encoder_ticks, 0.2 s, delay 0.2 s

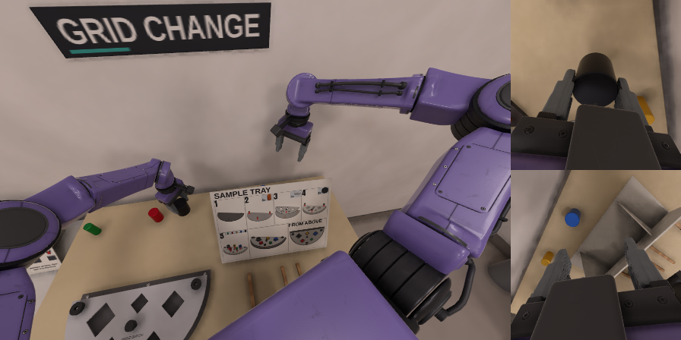R joints 164 54 17 110 -31 -92 118, 453 -351 325, 0 0 -100, -90 -44 0, 74. L joints 106 0 35 64 120 63 -119, 588 68 103, 0 0 -100, 63 -78 0, 55. Torso joints 839. Base. Camera 120 -37 732, 58 -31 -75, -47 -88 0
3910,2665,2241,3297,1697,1005,3385,74,3255,2052,2443,2779,3417,2762,693,55,839,0,0,2048

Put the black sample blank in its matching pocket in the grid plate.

3912,2667,2240,3299,1696,1005,3386,74,3280,2069,2440,2821,3417,2750,722,45,839,0,0,2048
